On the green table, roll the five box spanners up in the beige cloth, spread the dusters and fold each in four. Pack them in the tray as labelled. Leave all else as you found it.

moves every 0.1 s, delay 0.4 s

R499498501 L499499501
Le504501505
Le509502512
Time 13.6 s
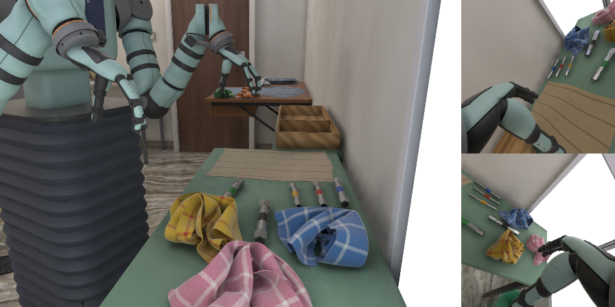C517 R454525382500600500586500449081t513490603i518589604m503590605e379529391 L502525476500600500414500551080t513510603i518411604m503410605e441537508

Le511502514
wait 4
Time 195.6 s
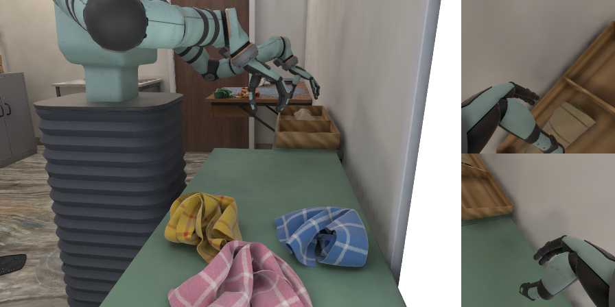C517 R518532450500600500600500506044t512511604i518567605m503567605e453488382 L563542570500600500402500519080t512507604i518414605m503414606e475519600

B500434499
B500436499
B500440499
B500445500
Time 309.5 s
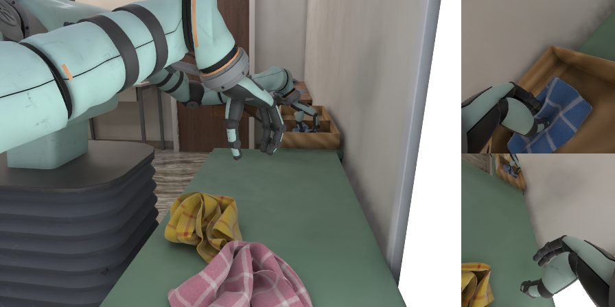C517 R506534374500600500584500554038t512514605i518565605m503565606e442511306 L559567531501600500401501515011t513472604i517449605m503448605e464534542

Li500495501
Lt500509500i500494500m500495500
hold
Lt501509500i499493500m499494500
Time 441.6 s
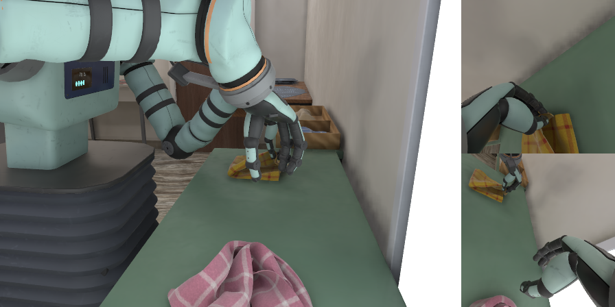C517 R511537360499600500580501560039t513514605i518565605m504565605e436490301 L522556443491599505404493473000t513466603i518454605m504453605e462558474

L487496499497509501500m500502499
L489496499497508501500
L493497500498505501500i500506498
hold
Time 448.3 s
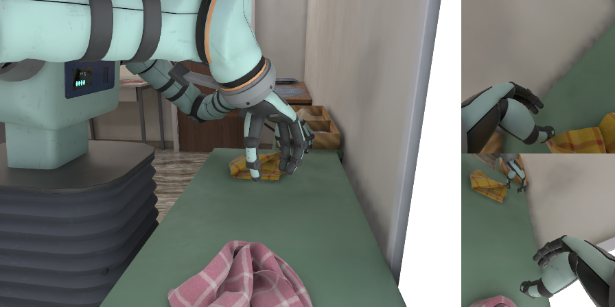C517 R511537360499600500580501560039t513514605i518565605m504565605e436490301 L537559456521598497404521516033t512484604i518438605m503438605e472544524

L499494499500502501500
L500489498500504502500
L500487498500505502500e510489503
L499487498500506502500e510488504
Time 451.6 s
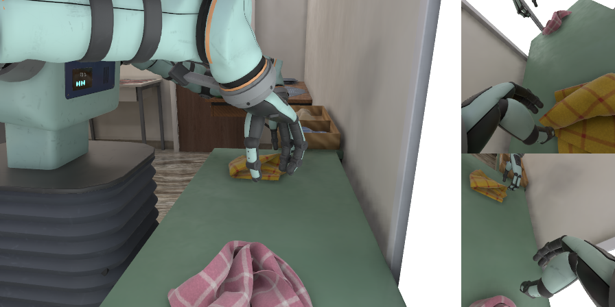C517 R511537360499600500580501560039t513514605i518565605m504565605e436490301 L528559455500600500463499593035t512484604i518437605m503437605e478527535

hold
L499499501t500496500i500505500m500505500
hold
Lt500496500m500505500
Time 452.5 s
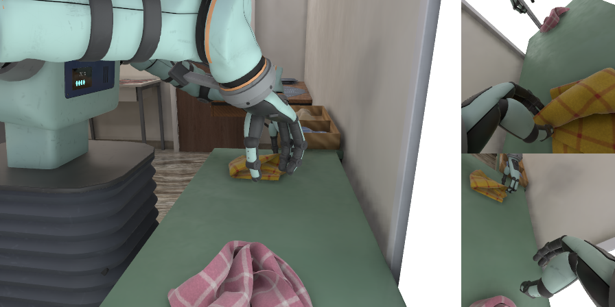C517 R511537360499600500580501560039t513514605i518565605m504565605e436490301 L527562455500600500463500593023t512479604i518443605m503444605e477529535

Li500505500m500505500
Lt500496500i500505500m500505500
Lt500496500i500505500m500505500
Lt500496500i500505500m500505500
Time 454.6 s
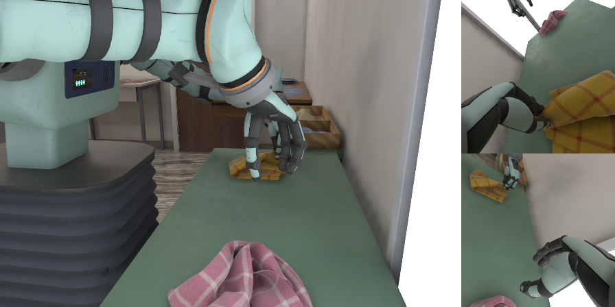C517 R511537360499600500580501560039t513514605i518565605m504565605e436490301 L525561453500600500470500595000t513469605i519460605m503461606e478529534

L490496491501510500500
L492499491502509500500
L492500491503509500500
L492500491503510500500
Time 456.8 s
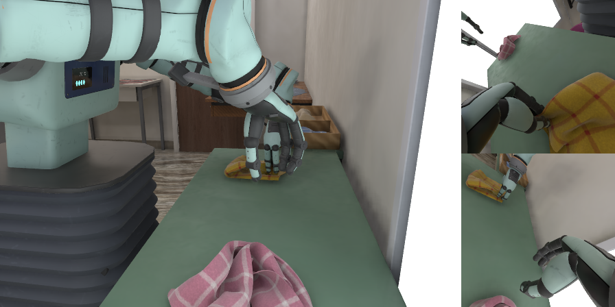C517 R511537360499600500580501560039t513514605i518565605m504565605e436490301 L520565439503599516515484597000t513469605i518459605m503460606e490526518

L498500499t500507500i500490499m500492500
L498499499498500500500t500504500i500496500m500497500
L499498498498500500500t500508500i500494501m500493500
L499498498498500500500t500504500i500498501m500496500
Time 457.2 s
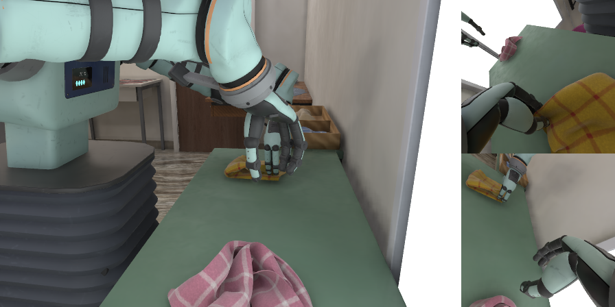C517 R511537360499600500580501560039t513514605i518565605m504565605e436490301 L521565439502599513515487598003t512469604i518453605m503453605e489527518

L499498499497500500500t500506500i500495500m500493500
L499498499497500500500t500503500i500498500m500497500
L499498498498500500500t500506500i500495500m500495500
L498498498498500500500t500503500i500497500m500498500
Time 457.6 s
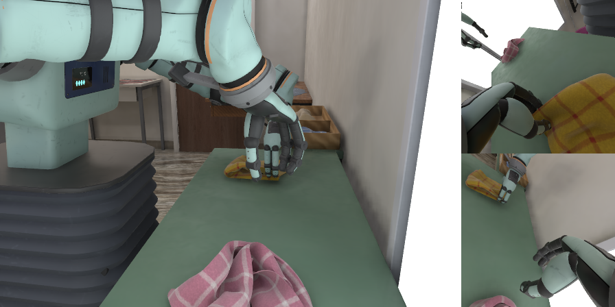C517 R511537360499600500580501560039t513514605i518565605m504565605e436490301 L520565437501600510516490598019t512476604i518445605m503445605e489528518

L498498499498500500500t500505500i500495500m500495500
L499497499498500501500
L499493499498499501500
L500489500498499500500
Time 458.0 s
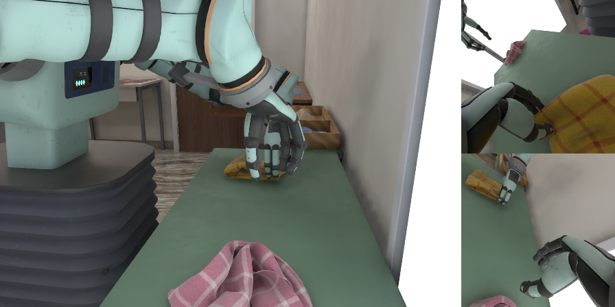C517 R511537360499600500580501560039t513514605i518565605m504565605e436490301 L520565436501600506516494599027t512481604i518441605m503440605e488529518

L500487501498499500500
L500487501498498500500
L500488500e501500500
L500488500499498500500
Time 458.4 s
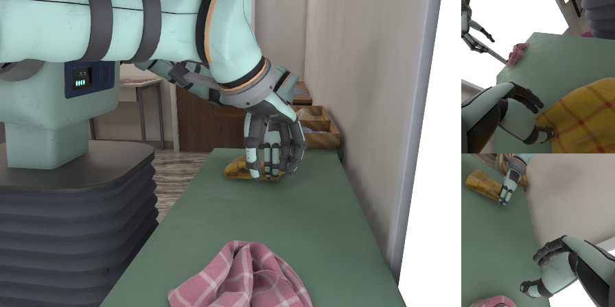C517 R511537360499600500580501560039t513514605i518565605m504565605e436490301 L520563436500600503515497599035t512484604i518437605m503436605e488529518

L503485502497493500500
L506482504496488500500
L507481505497486500500
L507482504497486500500
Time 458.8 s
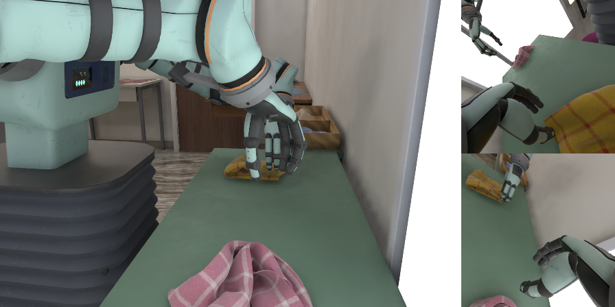C517 R511537360499600500580501560039t513514605i518565605m504565605e436490301 L520558435500600501512499599035t512484604i518437605m503436605e489528519

L503489502498491500500
hold
hold
L503499505499493500500
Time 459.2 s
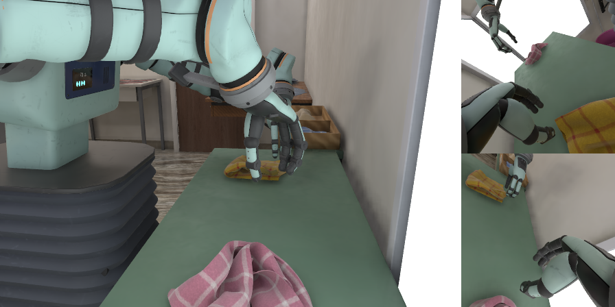C517 R511537360499600500580501560039t513514605i518565605m504565605e436490301 L523551437501600496495504600035t512485604i518437605m503436605e488525523

L506500509498486499500
L507500511498484499500
L507500511498483499500
L507501510498483499500
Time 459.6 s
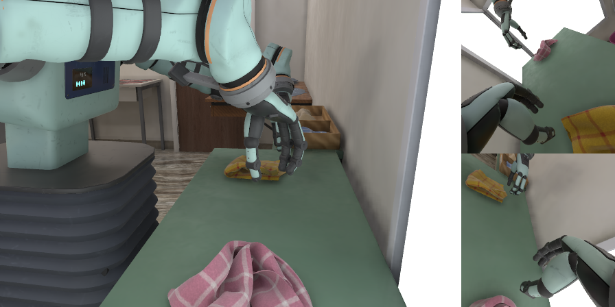C517 R511537360499600500580501560039t513514605i518565605m504565605e436490301 L525550438501600495485505599035t512485604i518437605m503436605e488525524

L507500509498484499500
L508500510498484499500
L507500510498483499500e493507503
L507500510499483499500e493508501
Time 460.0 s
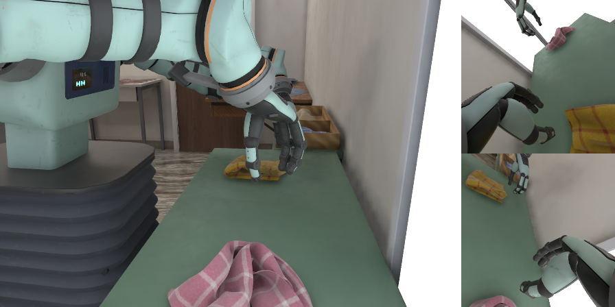C517 R511537360499600500580501560039t513514605i518565605m504565605e436490301 L528550442504600493463508593035t512485604i518437605m503436605e484526529

L507500510499483498500e494506501
L507501509498483498500e495506501
L506501509498484499500e496507500
L504502509499485499500
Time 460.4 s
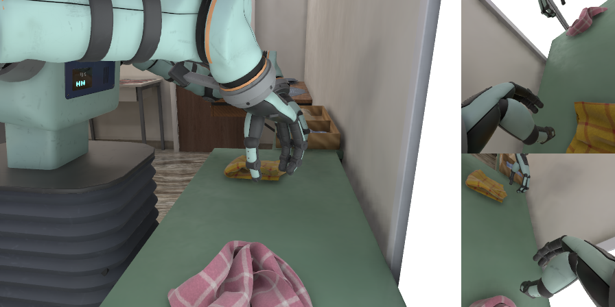C517 R511537360499600500580501560039t513514605i518565605m504565605e436490301 L532551446507599491438511578035t512485604i518437605m503436605e481529531

L503504508499486497500
L501505507498487497500
L501505507498487497500
L501506508499486497500
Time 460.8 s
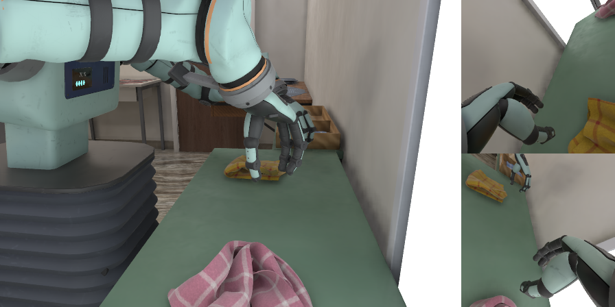C517 R511537360499600500580501560039t513514605i518565605m504565605e436490301 L535552450511599491423514562035t512485604i518437605m503436605e479532531

L501507507499487497500
L501509504500492498500
L499511501500496500500
L499512501500497500500
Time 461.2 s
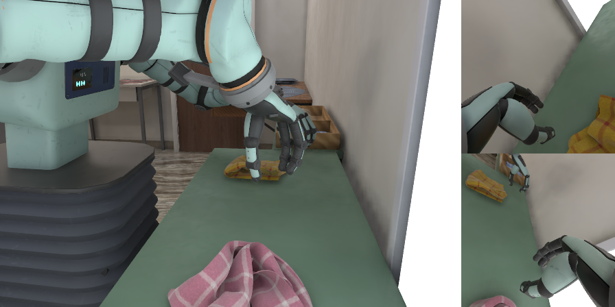C517 R511537360499600500580501560039t513514605i518565605m504565605e436490301 L537555453517598491412519544035t512485604i518437605m503436605e475537530

L499512501
L499507501500499500500
hold
hold
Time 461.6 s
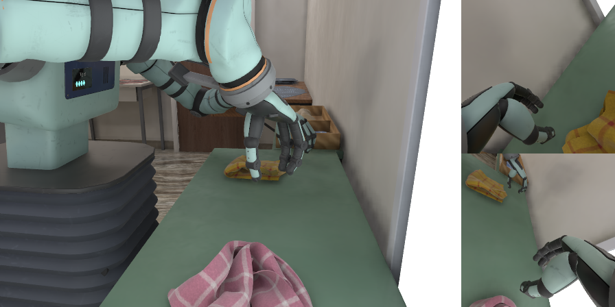C517 R511537360499600500580501560039t513514605i518565605m504565605e436490301 L537560454519598492408521533035t512485604i518437605m503436605e472541529

L498502500
L498505500
L498506501
L499505501
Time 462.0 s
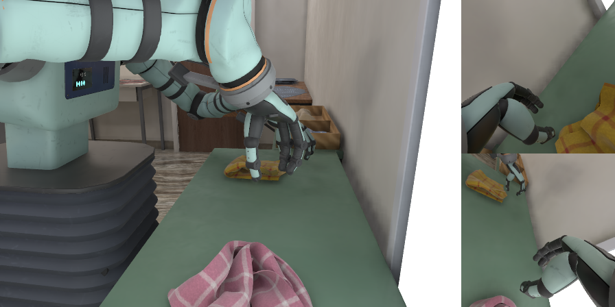C517 R511537360499600500580501560039t513514605i518565605m504565605e436490301 L537563455519598493408521532035t512485604i518437605m503436605e471542529

L499506501
L498506501
L498502501501500499500
hold
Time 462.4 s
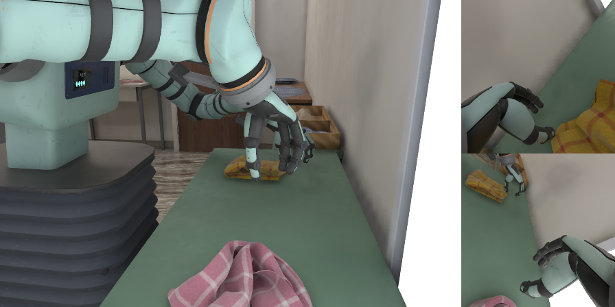C517 R511537360499600500580501560039t513514605i518565605m504565605e436490301 L537566455519598493408521532035t512485604i518437605m503436605e470543529

L499499500500500500500
hold
hold
hold
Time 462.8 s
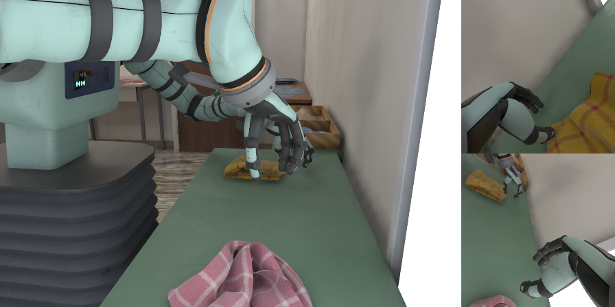C517 R511537360499600500580501560039t513514605i518565605m504565605e436490301 L537567455520598493408521532035t512484604i518437605m503436605e469544529

hold
L499499501
hold
L500500501
L500500503t501501500
L501499505
L502499506
L502499506
L502500506
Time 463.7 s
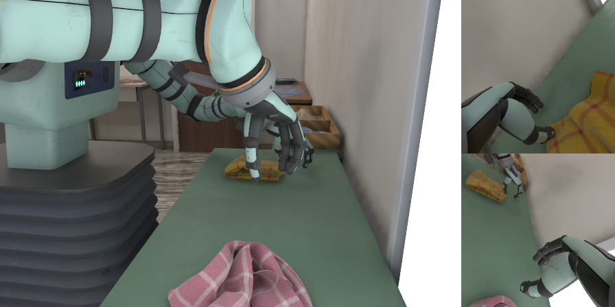C517 R511537360499600500580501560039t513514605i518565605m504565605e436490301 L537568456520598494408521532035t513484604i518437605m503436605e469543529

L501500506
L501499506t499501501
L502499506t498502501
L502500506
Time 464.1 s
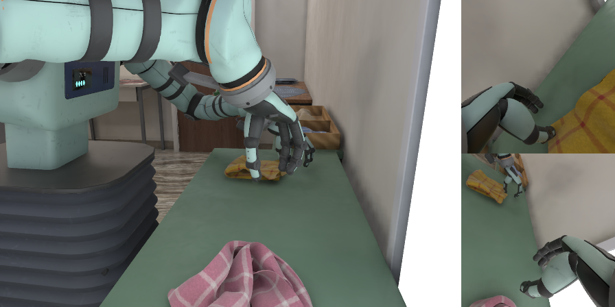C517 R511537360499600500580501560039t513514605i518565605m504565605e436490301 L538568458520598493408521532035t514484604i518437605m503436605e468542530

L501500507
L500501507
L500501507t498502500
L500500508
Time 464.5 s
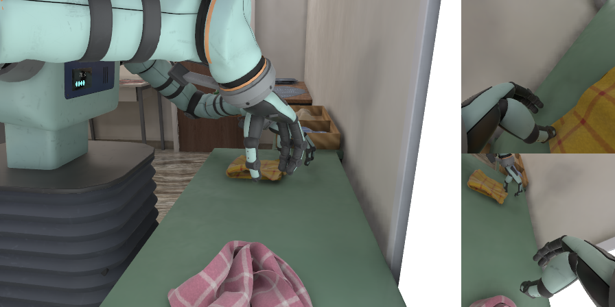C517 R511537360499600500580501560039t513514605i518565605m504565605e436490301 L539568460520598493408521532035t514485605i518437605m503436605e468541532

L501500508
L501500507t497502500
L501500507
L500500507t498502500
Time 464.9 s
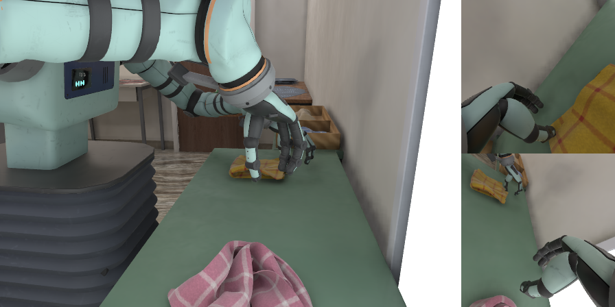C517 R511537360499600500580501560039t513514605i518565605m504565605e436490301 L539568463520598493408521532035t513484605i518437605m503436605e467540534

L500500507
L500500506t499503500
hold
hold
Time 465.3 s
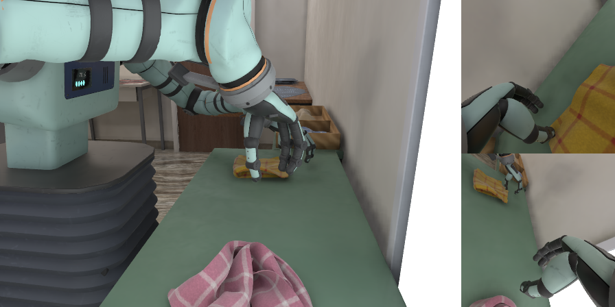C517 R511537360499600500580501560039t513514605i518565605m504565605e436490301 L540568466520598493408521532035t512484605i518437605m503436605e466539536

hold
L499492500500500501500
L499485500500500502500
L499481500500500502500t501500500
L498481500501500502500t501501500i500497500m500498500
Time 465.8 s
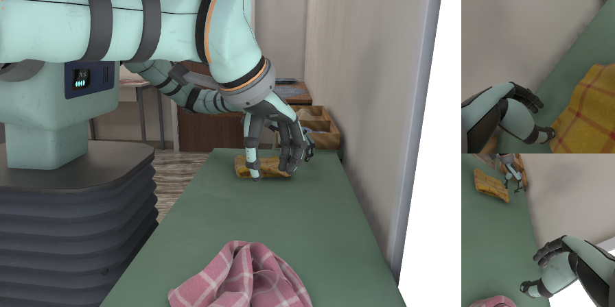C517 R511537360499600500580501560039t513514605i518565605m504565605e436490301 L540568467520598493408521532036t512485605i518437605m503436605e466538537

L491483498501501503500
L483485496502503505500t501502500i500497500m500497500
L480487496502503506500t500502500i500497500m500497500
L480487496502503506500t500502500
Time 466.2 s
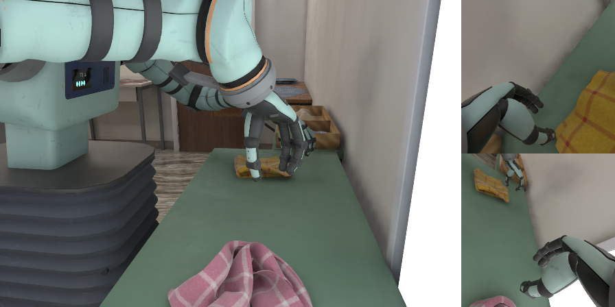C517 R511537360499600500580501560039t513514605i518565605m504565605e436490301 L540562467517598494407518532038t512487605i518437605m503436605e469535538

L480487496502503506500t500504500i500496500m500496500
L481488496502503505500
L489491497502502503500
L496496499
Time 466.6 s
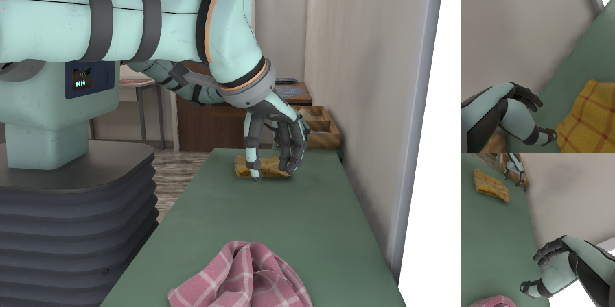C517 R511537360499600500580501560039t513514605i518565605m504565605e436490301 L533556465510599496407510536043t512489605i518433605m503433605e471531539

hold
hold
L501499502500506501500t500498500i500502500m500502500
L503500504500513501500t500496500i500503500m500501500
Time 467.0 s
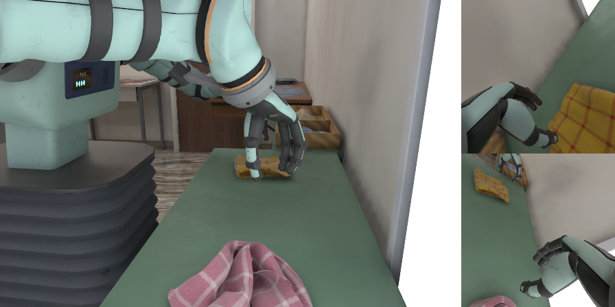C517 R511537360499600500580501560039t513514605i518565605m504565605e436490301 L527552464504600499408504539050t512492605i518430605m503429605e473528539

L504501504500516500500t500498500m500502500
L504502504500516500500t500497500i500502500
L504501504500515501500t501493499i500504500m500503500
L503501504500515501500t500496500m500504500
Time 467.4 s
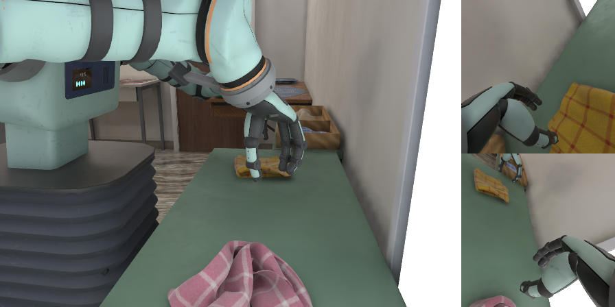C517 R511537360499600500580501560039t513514605i518565605m504565605e436490301 L527552464503600499411503545048t512491605i518430605m503430605e473527541

L503501504500515500500t500498500m500501500
L503501504500515500500t500495500i500505500m500503500
L504501504501515500500t500499500i500502500m500504500
L504501503501515501500t500497500i500502500m500502500
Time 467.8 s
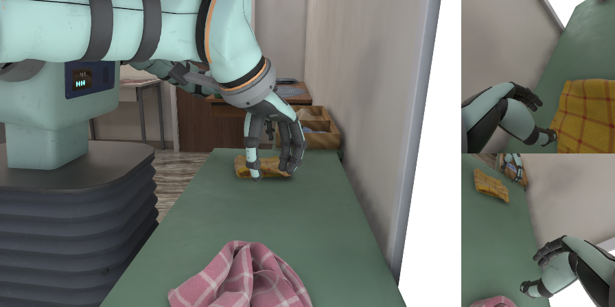C517 R511537360499600500580501560039t513514605i518565605m504565605e436490301 L529554466501600498424502565040t513486604i518434605m503433605e472525543

L504501503500515501500t500499500i500501500m500501500
L503502503500515500500
L502506503500515500500t500495499i500504500m500502500
L502510503500515500500t499500500i499500500m501500500
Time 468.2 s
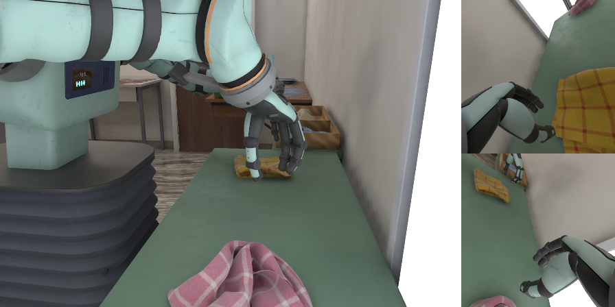C517 R511537360499600500580501560039t513514605i518565605m504565605e436490301 L532555468500600499444501583033t513483604i518438605m503437605e473524543

L502511502500515500500t500496500i500502500m500501500
L502511501500515500500t500502500i500499500m500502500
L502512502501515499500t500502500
L502511502500514499500
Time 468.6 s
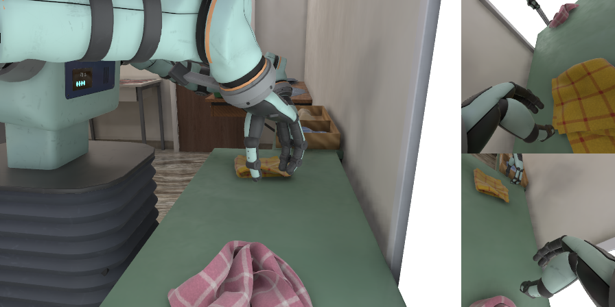C517 R511537360499600500580501560039t513514605i518565605m504565605e436490301 L533557469499600499463501593028t513480604i518441605m503438605e474525541

L501505501500508500500
L499500500
hold
L499499501
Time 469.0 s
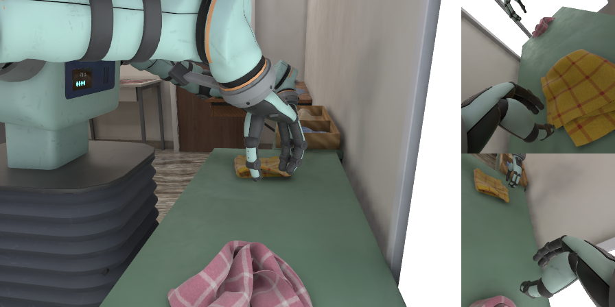C517 R511537360499600500580501560039t513514605i518565605m504565605e436490301 L535564470500600499488501599029t513481604i518440605m503439605e477527537

hold
L499503500
L498507499
L498509499501500499500
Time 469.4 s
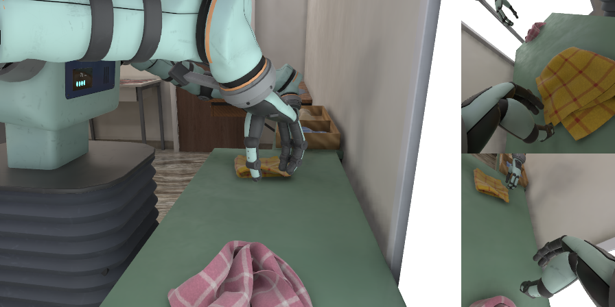C517 R511537360499600500580501560039t513514605i518565605m504565605e436490301 L535564470499600499490501599029t513482604i518440605m503440605e477527537

L498508500
L499504500
L499501500
hold
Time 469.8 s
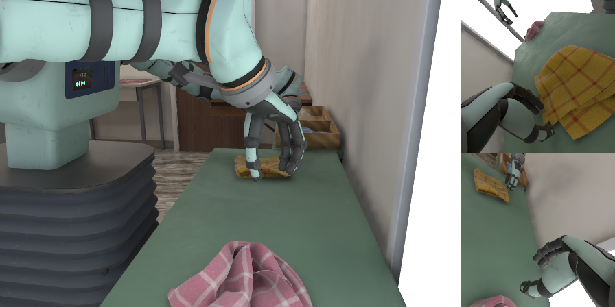C517 R511537360499600500580501560039t513514605i518565605m504565605e436490301 L534567470500600500489500599029t513482604i518440605m503440605e476529536

hold
hold
Li500499500
hold
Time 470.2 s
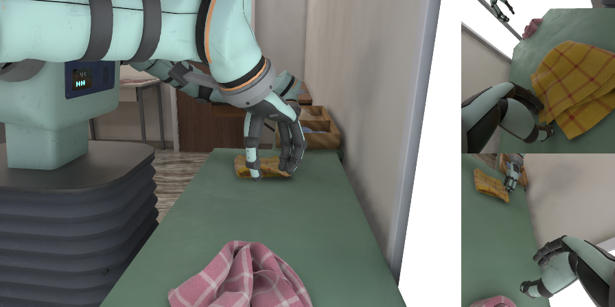C517 R511537360499600500580501560039t513514605i518565605m504565605e436490301 L534569469500600500489500599029t513482604i518440605m503440605e476529536

hold
L499500500i500499501
hold
Lt500498500i500500501m500502500
Lt500497500i500501500m500501500
Lt501491499i500506499m500503500
Lt500498500i500503500
Lt501492498i500507498m500503499
Lt501486496i500511497m500505498
Lt501485496i500511497m500505499
L499499500t502482493i499513496m500507498
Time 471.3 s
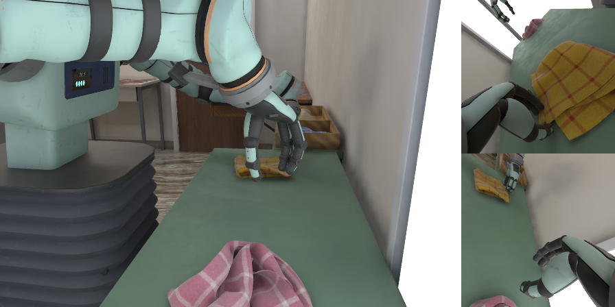C517 R511537360499600500580501560039t513514605i518565605m504565605e436490301 L534569469500600500489500599022t513477604i518443605m503442605e476530536

Lt501489496i499508498
Lt500497499i500504499m500503500
L499499500t499515505i501492503m500495503
L499500500i501490503
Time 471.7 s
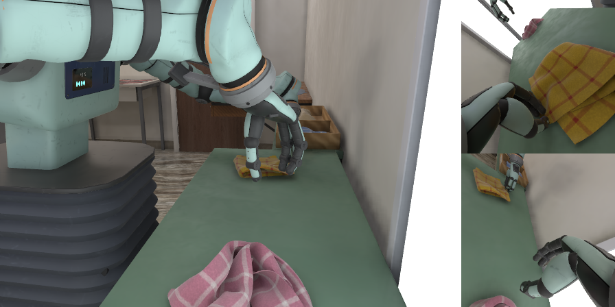C517 R511537360499600500580501560039t513514605i518565605m504565605e436490301 L534569469500600500489500599001t514463601i518453602m503447603e476530536

L499498500i500490502
Lt500507502i500490502
Li500493501
Lt500501500
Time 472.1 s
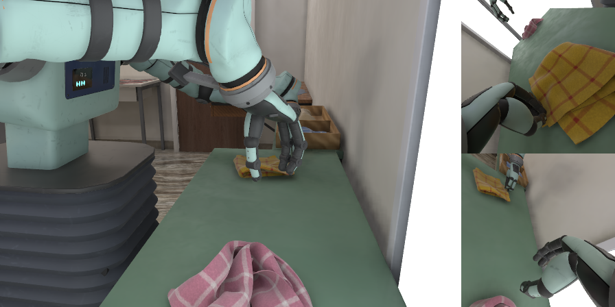C517 R511537360499600500580501560039t513514605i518565605m504565605e436490301 L534569469500600500489500599008t513470603i518451604m503447605e476530536

hold
Lt500496500i500500501m500502500
Lt500496499i500502499m500501499
L499501501t501492498i500505499m500502499
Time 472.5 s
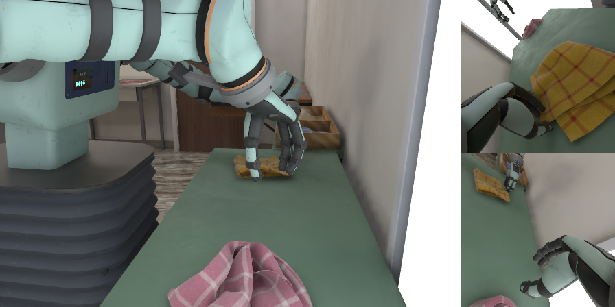C517 R511537360499600500580501560039t513514605i518565605m504565605e436490301 L534569469500600500489500599019t513476605i518444605m503446605e476530536

L499501501t500499500i500502500m500501500
Lt500497499i500503499m500501500
Lt500494499i500505499m500502500
Lt501492497i500505498m500502499
